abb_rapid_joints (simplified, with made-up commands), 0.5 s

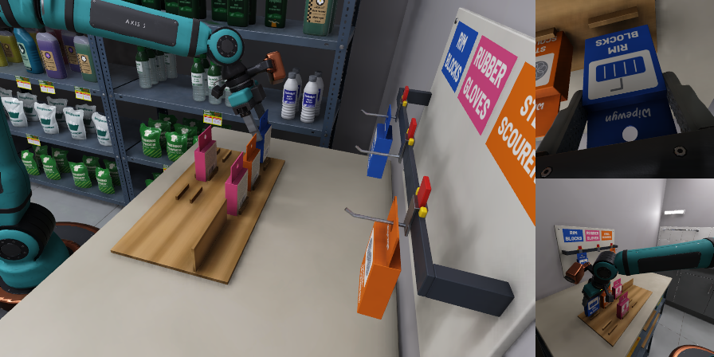R joints -5 0 102 -16 54 34, 747 7 113, 43 -18 -88, 38 92 0, 71. Camera 643 -777 481, 14 82 -55, 99 -12 6
MoveAbsJ [-4.6,-0.2,102.4,-15.6,53.6,33.6], v10, fine, tool0;
g_MoveTo 70.7;

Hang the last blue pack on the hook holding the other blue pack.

MoveAbsJ [1.5,2.0,90.7,-11.4,61.4,24.5], v300, fine, tool0;
g_MoveTo 67.4;
